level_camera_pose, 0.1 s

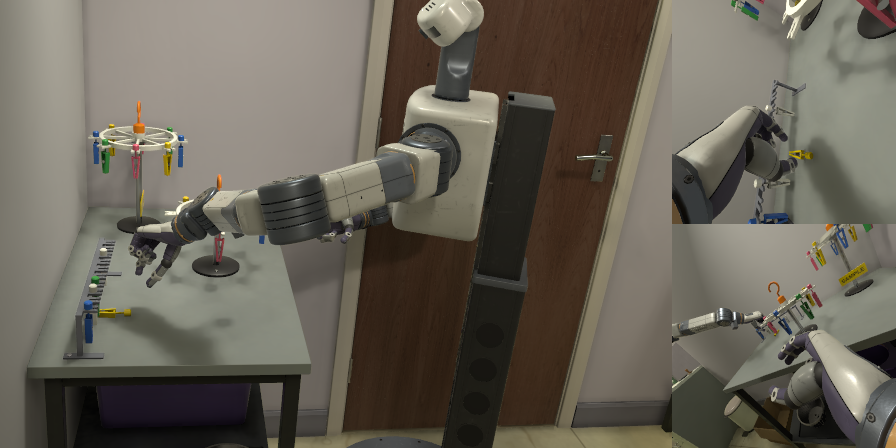R 56 674 1667, -7 20 -98, -98 -18 3, 44, tips 15 17 124, 24 76 125, 7 76 126, -10 40 66, -21 39 60. L -321 659 1332, -39 90 -20, 67 13 -73, 17, tips 15 -24 125, 15 -69 125, 6 -44 75, -10 -40 66, -22 -39 60. Base. Camera 748, 3 36 93, 100 -10 0
R514669667493520402402482503044t500500500i500500500m500500500r500500500l500500500 L420665583461590480567513427017t500500500i500500500m500500500r500500500l500500500 B500500500

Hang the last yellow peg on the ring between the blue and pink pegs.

R514669667493520402402482503043i499500500m500501500 L419668582450584479555512417017i499500500
